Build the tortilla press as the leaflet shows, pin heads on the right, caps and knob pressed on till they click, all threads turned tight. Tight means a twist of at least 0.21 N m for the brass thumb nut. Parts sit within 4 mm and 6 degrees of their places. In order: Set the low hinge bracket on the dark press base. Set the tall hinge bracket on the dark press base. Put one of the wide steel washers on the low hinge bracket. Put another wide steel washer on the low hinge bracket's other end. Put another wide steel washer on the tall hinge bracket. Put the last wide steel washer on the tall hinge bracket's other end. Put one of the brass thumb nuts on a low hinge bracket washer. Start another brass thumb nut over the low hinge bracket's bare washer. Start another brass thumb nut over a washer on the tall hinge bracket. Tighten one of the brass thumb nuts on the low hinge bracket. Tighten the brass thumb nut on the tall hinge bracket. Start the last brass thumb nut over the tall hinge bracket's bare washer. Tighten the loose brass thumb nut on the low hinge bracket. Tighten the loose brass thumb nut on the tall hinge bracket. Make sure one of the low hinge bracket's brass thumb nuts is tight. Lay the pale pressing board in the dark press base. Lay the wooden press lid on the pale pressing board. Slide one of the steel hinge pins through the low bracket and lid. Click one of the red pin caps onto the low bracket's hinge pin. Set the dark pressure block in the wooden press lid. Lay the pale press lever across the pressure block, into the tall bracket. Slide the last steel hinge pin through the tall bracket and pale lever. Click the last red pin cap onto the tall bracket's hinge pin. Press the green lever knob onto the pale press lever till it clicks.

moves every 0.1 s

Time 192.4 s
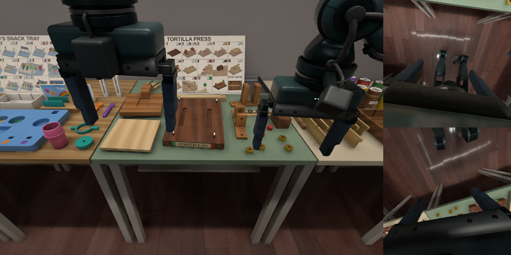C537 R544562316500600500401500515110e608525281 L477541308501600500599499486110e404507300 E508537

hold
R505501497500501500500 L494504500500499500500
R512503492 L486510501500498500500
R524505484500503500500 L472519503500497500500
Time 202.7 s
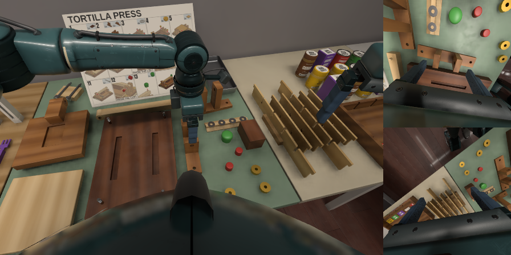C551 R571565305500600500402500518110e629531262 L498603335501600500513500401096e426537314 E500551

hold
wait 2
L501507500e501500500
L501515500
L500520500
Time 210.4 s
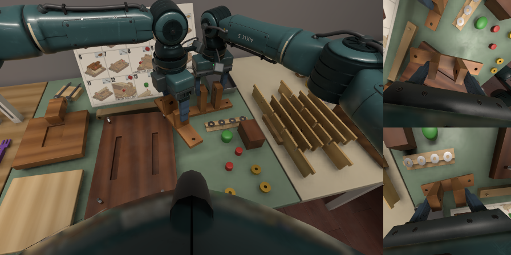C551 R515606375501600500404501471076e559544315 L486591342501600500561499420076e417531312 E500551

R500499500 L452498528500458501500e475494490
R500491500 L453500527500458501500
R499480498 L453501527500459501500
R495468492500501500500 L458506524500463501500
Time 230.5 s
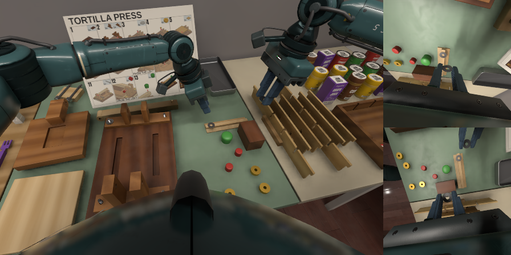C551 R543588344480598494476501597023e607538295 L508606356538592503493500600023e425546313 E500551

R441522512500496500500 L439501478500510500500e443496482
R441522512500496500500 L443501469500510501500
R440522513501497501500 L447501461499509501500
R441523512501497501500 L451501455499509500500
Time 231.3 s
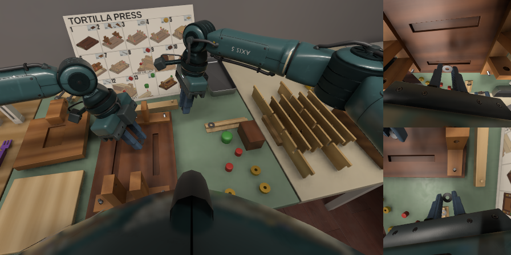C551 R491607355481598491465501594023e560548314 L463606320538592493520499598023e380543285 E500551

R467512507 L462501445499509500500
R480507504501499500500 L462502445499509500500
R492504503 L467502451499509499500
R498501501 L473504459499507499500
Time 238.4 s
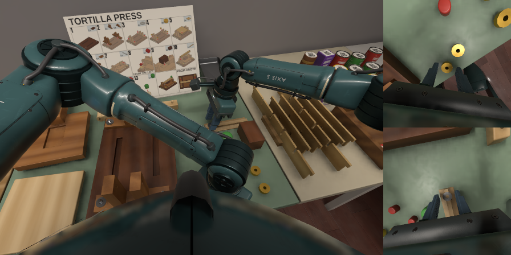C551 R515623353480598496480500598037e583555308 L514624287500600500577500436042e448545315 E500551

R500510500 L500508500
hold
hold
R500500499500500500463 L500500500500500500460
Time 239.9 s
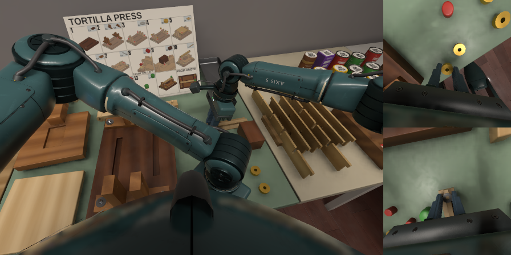C551 R515625353480598496480500598023e582556308 L512619289500600500577500436027e445542315 E500551

L469480528e461480500
R500499500 L461485537e451481496
R500491499 L457487540
R498483496500498500500 L455487539
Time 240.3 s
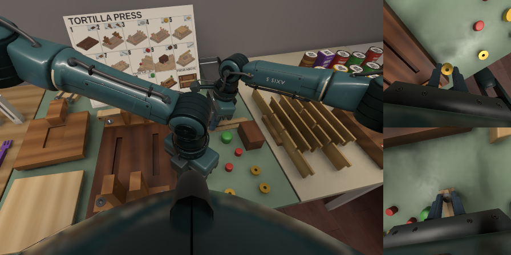C551 R515624353480598496480500598023e583555308 L498612302500600500577500436027e424535314 E500551

R492480485500495500500 L453486535
R486482472500493500500 L450486529
R479487459500491500500 L446484519e453489475
R474492449500489500500 L444483509500500501500e451487469
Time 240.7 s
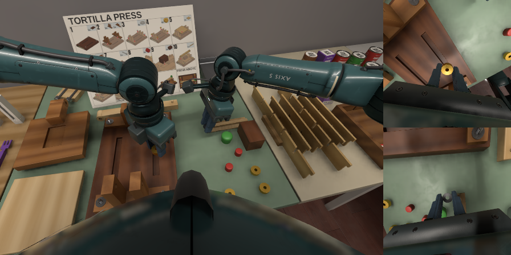C551 R509615341480598494470499595023e585552308 L474604317501600500577500436027e402530304 E500551

R471495444500488500500 L444484496e451491463
R471495444499488500500 L445485484e453494457
R471495444499488500500 L447485476
R472496445500488500500e478499507 L450485471
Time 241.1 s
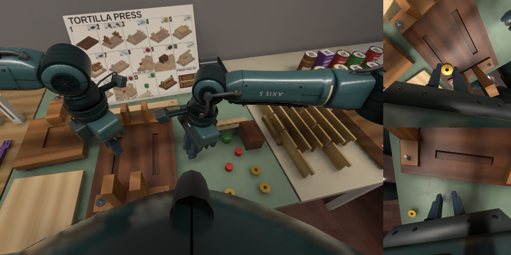C551 R496613316481598491453499588023e580552310 L450597312501600501577500436027e380527285 E500551

R474496450500490500500e476499507 L455487471499500501500
R477496457499491501500e476502505 L462490475
R484498469499493501500e481503503 L474493483
R491499481499496500500e488501502 L485495490
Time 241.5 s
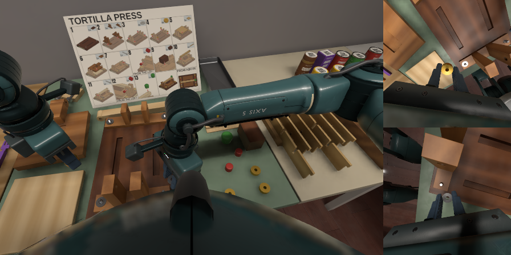C551 R486611298483598488441499581023e570552312 L433593302501600501576500436027e368531264 E500551

R496499492 L493498495
hold
hold
hold
hold
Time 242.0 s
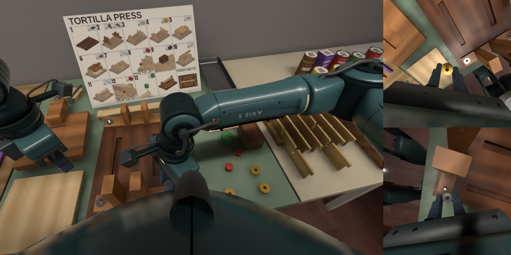C551 R485611295483598487440500580023e568552312 L431592300500600500576500436027e367531261 E500551

hold
hold
R495501495
R490503490
R490503491
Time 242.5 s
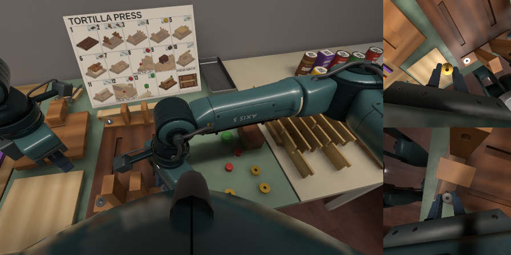C551 R482612293483598487440500580023e566553313 L431592300500600500576500436027e367531261 E500551

R494503495
R498503498
R500503500
R500503500
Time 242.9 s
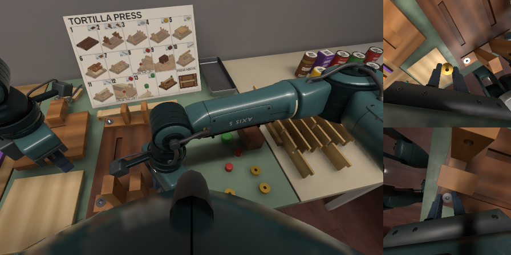C551 R481613292483598487440500580023e564554313 L431592300500600500576500436027e367531261 E500551

R500504500
R500505500
R500506500
R500505500
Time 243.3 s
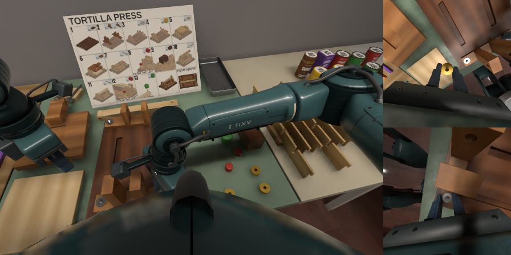C551 R481616292483598487440500580023e564555312 L431592300500600500576500436027e367531261 E500551

R500503500
R500502500
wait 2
R500501500500500500510
hold
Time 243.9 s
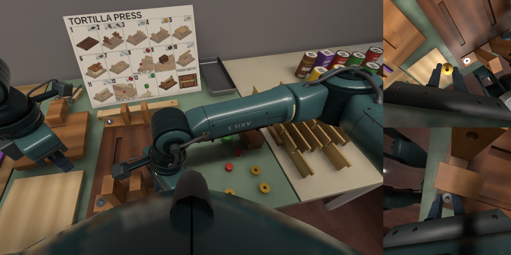C551 R481616292483598487440500580023e564555312 L431592300500600500577500436027e367531261 E500551

hold
hold
hold
hold
R501490500500499500500 L501502509
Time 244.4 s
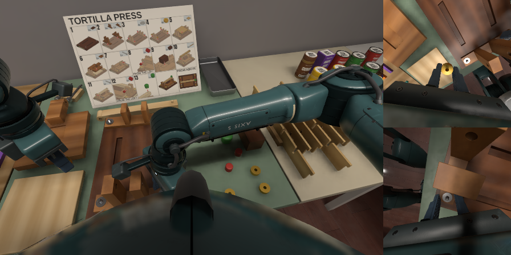C551 R481616292483598487440500580033e564555312 L431592301500600500577500436027e367531261 E500551

R503481500500498500500 L501504519
R513479502502496499500 L503508534500499500500
R526484503503494498500 L504512546
R543495505504491498500 L505513553500499499500
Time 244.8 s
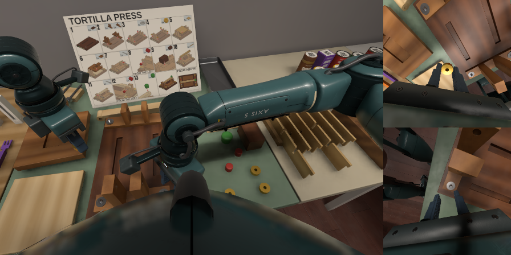C551 R490608293485598489434498575033e569550313 L433596317500600499577499436027e372530272 E500551

R558506507505488497509 L505514556501498499500
R565512507505487496500 L506514556e524498536
R567513507505487496500 L506513555501499500500
R567513508504487495500 L504512550501498499500
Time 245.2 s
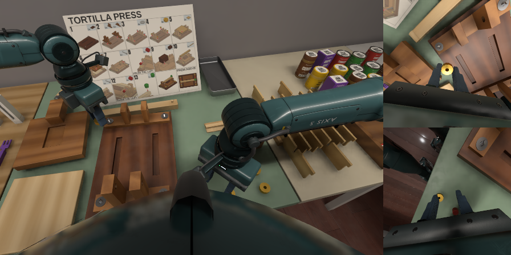C551 R518612296492600495420497560042e594547304 L435602342501600500579499438027e382530288 E500551

R566512508504487495500e553490464 L504511541
R561511507504487495500e548489462 L502507529
R554510506504489496500 L501503518
R540508504502492496500 L501502508
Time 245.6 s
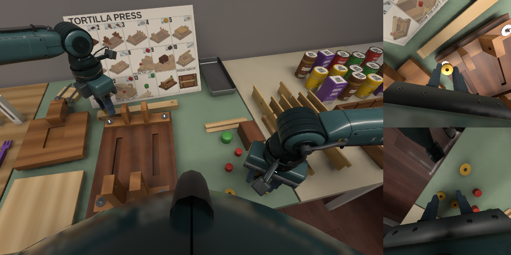C551 R544617298498600499411499545042e615544287 L436605353502600501579499439027e390532296 E500551

R524505502501495497500
R510502502
R503500501
hold
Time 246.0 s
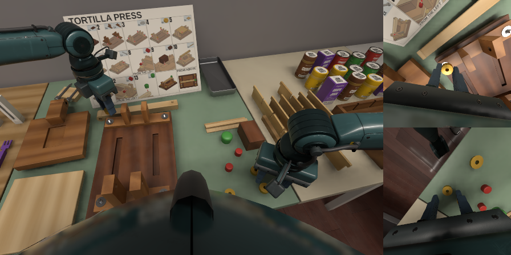C551 R548618299500600500409500542042e619544282 L436606353502600501579499439027e390532296 E500551

hold
hold
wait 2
R499509499 L496505497
R498517499 L494510494499500501500
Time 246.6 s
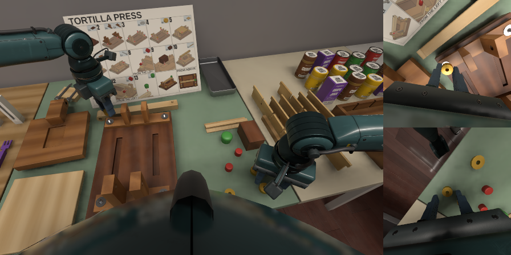C551 R548620299500600500409500542042e618544283 L435606353502600501579499439027e389533296 E500551

R498518499 L494510494
R500516500500500500460 L496507496
R500509500500500500460 L498505498
R500503500500500500462 L500504499
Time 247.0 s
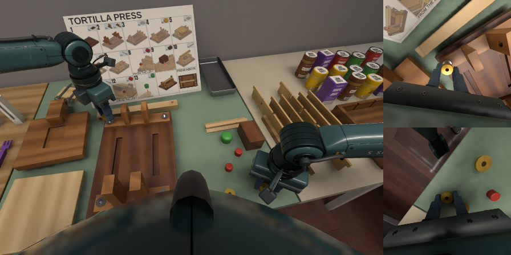C551 R548626298500600500409500543027e617548284 L434610351501600500579499439027e388534295 E500551

L500504500
L500504500
L500505500
L500505500
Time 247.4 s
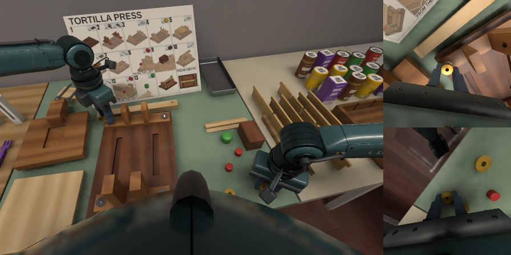C551 R548626298500600500409500542026e617548284 L434612351501600500579499439027e389535295 E500551

hold
R500500500
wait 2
L500501501500500500510
L500501501500500500506
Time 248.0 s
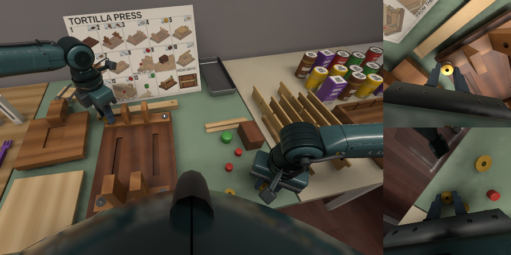C551 R548626298500600500410500543026e617548284 L434612351501600500579499439031e389535295 E500551

L500501500
hold
hold
hold
R500491501 L500490500
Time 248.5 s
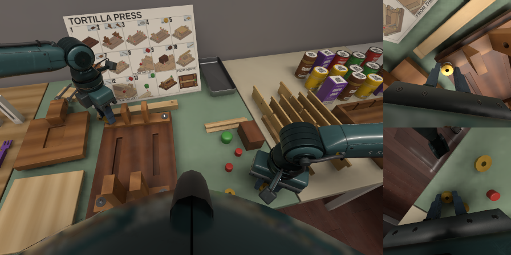C551 R548626298500600500409500543026e617548284 L434613351501600500579499439033e389535295 E500551

R500481503 L500480500
R500474513 L500471500
R501471526 L502467499e499483497
R501471541e493482510 L508472496500501500500
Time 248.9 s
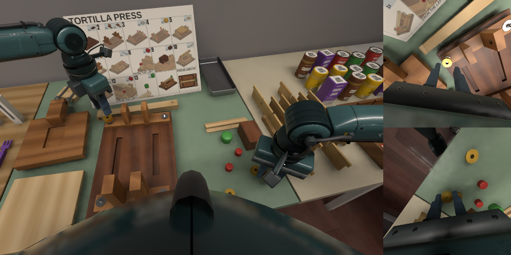C551 R548615305500600500410500543026e617542284 L434601351501600500579500439033e388530294 E500551

R501473551e490482514 L517480490500502500500
R500474555 L531492482500503501500
R501475555 L543502475500504501500
R501475555 L550505470500505500500
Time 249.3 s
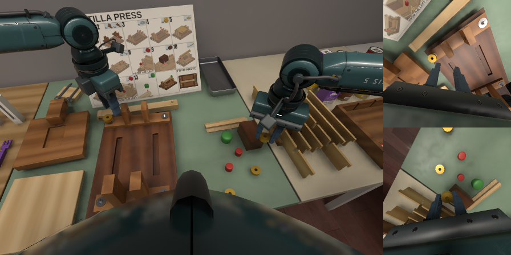C551 R549604328500600499410500543026e612536291 L447596343500600500577500436033e390527296 E500551

R501476553 L552507468500505499509
R500478548 L553508468500505500500e525500519
R500482542 L553508468500505500500e532498521
R501487530 L553507468500504499500e537499521
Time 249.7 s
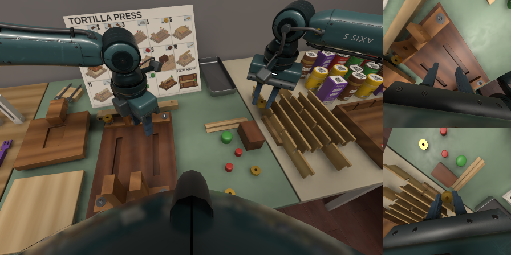C551 R549594350500600500410500543026e603533299 L470600328500600500571501430042e402527304 E500551

R501492517 L553507468500504499500e539500520
R500496508 L553507468500505500500
R500499502500500501500 L553507468500505500500
L553507468500505499500
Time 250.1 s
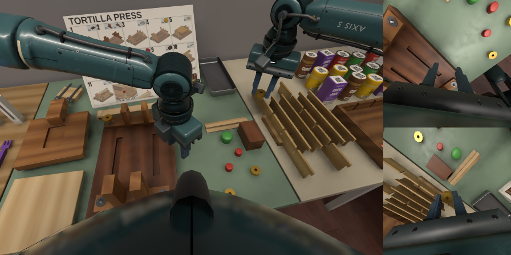C551 R549592355500600500410500543026e600532301 L494603314499600500566501425042e422528312 E500551

L553507468500505499500
L552510469500505499500e554508506
L549513471500505499500e555508501
L539520476500504500500
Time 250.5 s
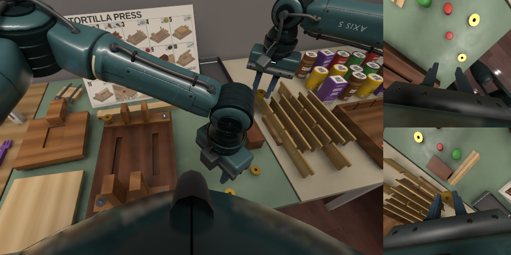C551 R549592355500600500410500543026e600532300 L516607300500600500560500420042e446531315 E500551

R500500500 L527525483499503500500
L515523491499502499500
L506517497500502499500
L501509500
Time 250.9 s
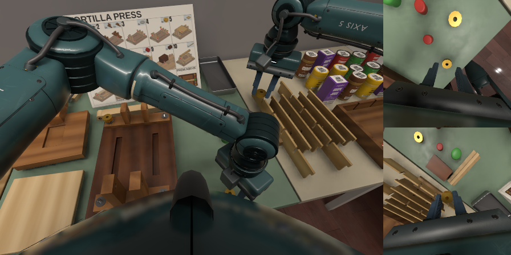C551 R549592355500600500409500543026e600532300 L524616295500600500558500418042e456538314 E500551

hold
hold
hold
hold
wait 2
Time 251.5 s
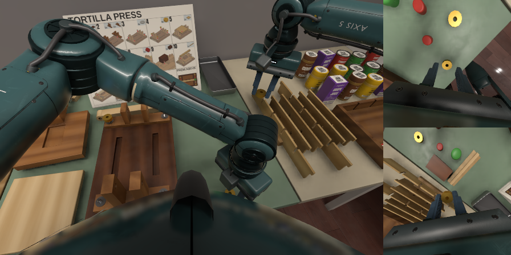C551 R549592355500600500410500543026e600532300 L524617295500600500557500418042e456538314 E500551

L499508499
L498516498
L499517498
L499514499
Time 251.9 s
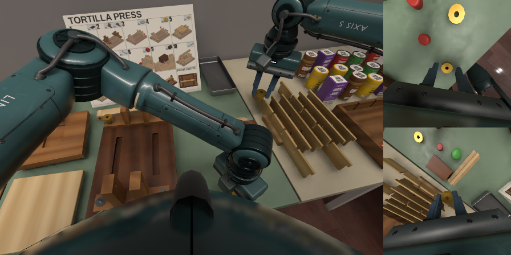C551 R549592355500600500410500543026e600532300 L524623294500600500557500418042e456541314 E500551

L500508500
L500503501
hold
L500500500500500500460
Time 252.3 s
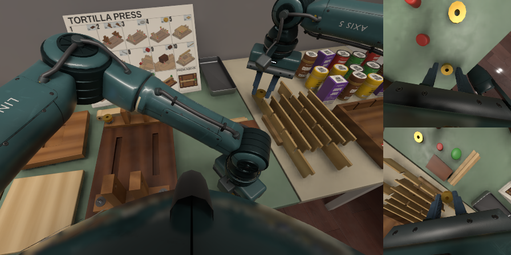C551 R549592355500600500410500543026e600532300 L524625294500600500557500418041e456543314 E500551

L500500500500500500460
L500500500500500500463
hold
hold
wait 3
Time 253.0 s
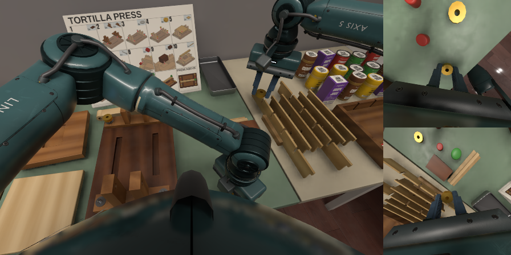C551 R549592355500600500410500543026e600532300 L524625294500600500557500418025e456543314 E500551

L500491500
L500479500
Re500499500 L500463500e496476501
L499450499e493470501
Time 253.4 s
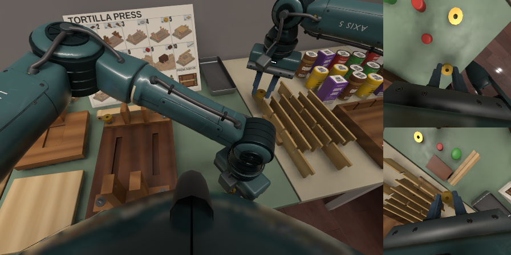C551 R549592355500600500410500543026e600532300 L524616294500600500557500418025e455537314 E500551

L500449500e493472500
L500456500e494477499
L500469500e498483498
L500481500
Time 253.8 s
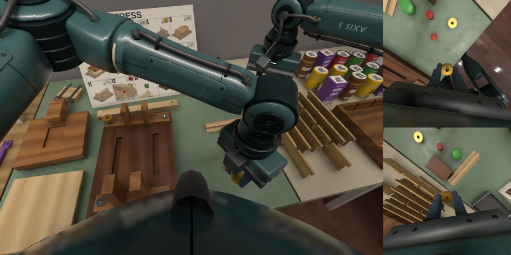C551 R549592355500600500410500543026e600532300 L524598294500600500557500418025e453527314 E500551

L500491500
hold
hold
hold
B499504505
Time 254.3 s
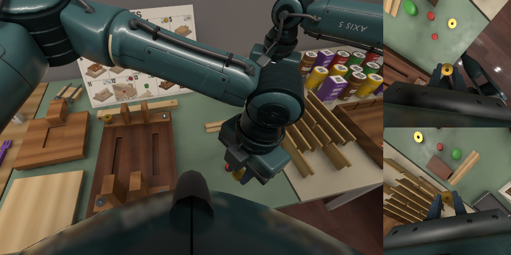C551 R549592355500600500410500543026e600532300 L524594294500600500557500418025e452526314 E500551

B498512515
B496520525
R498499500500500499500 B495525532
B495529536
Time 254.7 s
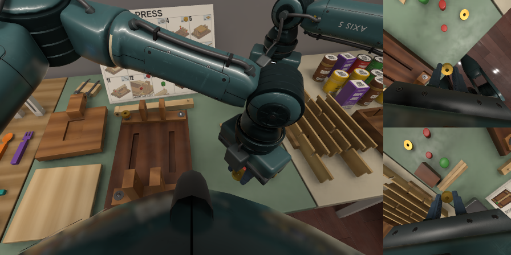C551 R549592355500600500409500543026e600532300 L524595294500600500557500418025e453526314 E500551

B495530537
B495528535
B496524531
B497519524
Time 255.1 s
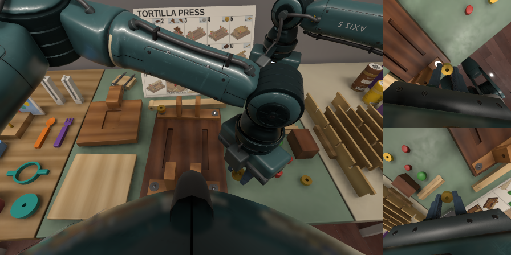C551 R549592355500600500410500543026e601532301 L524595294500600500557500418025e453526314 E500551

B498512515
hold
R501500500
hold
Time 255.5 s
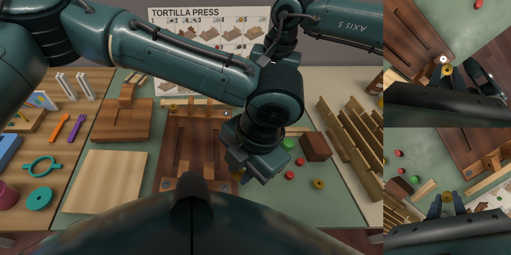C551 R549592355500600500410500543026e600532301 L524595294500600500557500418025e452526314 E500551

hold
hold
hold
hold
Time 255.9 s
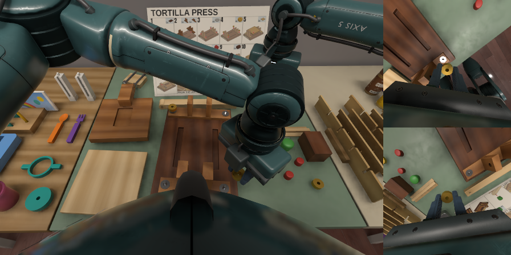C551 R549592355500600500410500543026e600532300 L524595294500600500557500418025e452526314 E500551

R492505502500492500500 L499490500500495500500
R483511505500482500500 L498480502500488500500
R473517509500470500500 L493470506500481500500
R466521511500462501500 L486464511500476500500
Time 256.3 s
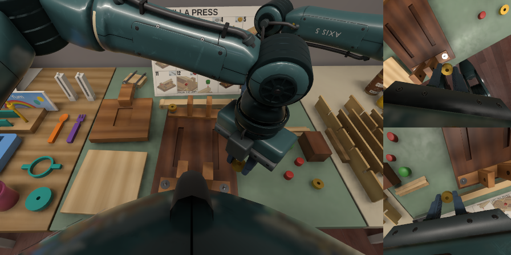C551 R540598358500600499400500509026e594535304 L521584296500600500574500432025e450521313 E500551

R464523511500460501500 L477470519500474500500
R467522511500463500500 L469481525500473500500
R475516508501472500500 L459492526500471500500e457490495
R484509505501482501500 L453498522500469500500
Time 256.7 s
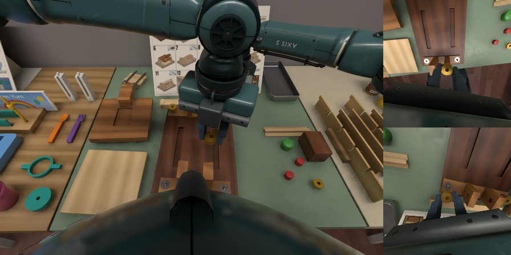C551 R529606361500600499407499464026e582540310 L509577305501600500594499465025e434515312 E500551

R493504502 L452500508500470500500
R498501500500498500500 L453501495500472501500
L459507487500474501500
L467516485500475501500
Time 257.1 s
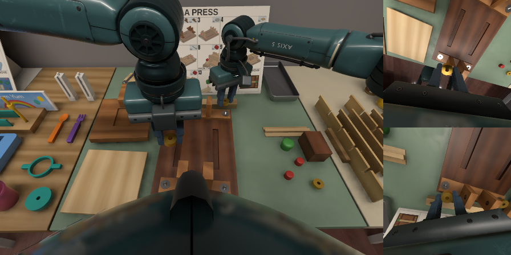C551 R527607362499600499410499457026e580541311 L487579304501600500599499513025e414515307 E500551

L476531488500473501500
L484545491500471500500e490515500
L492548495500472500500
L497544498501474500500
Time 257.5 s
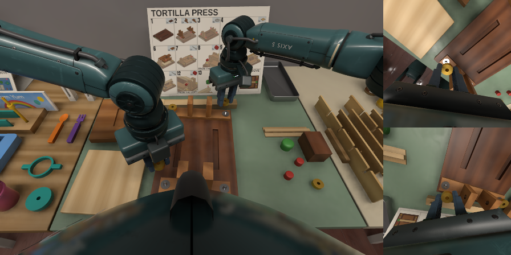C551 R527607362499600499410499457026e580541311 L481599301500600499585500553025e409521306 E500551

L500532499501481500500
L500519500500489499500
L500508500500495500500
hold
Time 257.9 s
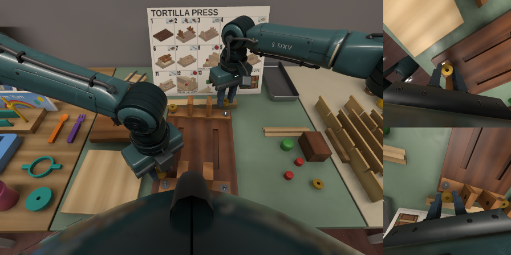C551 R527607362499600499410499457026e580541311 L481606301500600500576500565025e410527308 E500551

hold
hold
L500500500
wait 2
R503505496 L503505495500500499500
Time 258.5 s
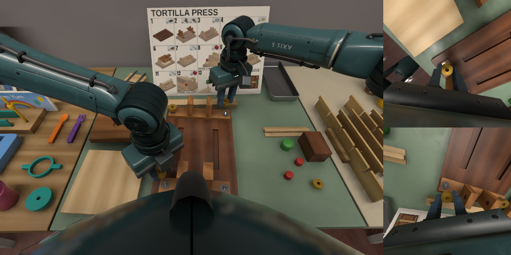C551 R527607362499600499410499457026e580541311 L481606301500600500576500565025e410527308 E500551

R505509492500500499500 L505509491499500499500
R504509493 L504509492499500499500
R502506496 L502506495
R501504498 L501504497
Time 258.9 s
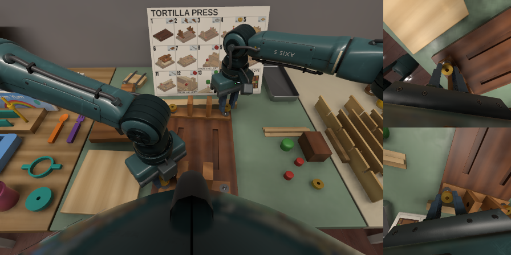C551 R528611359500600499410500457026e582542310 L482610298501600499576500565025e412530309 E500551

R501504499 L501504499
R500504500 L500504500
R500504500 L500505500
R500505500 L500505500
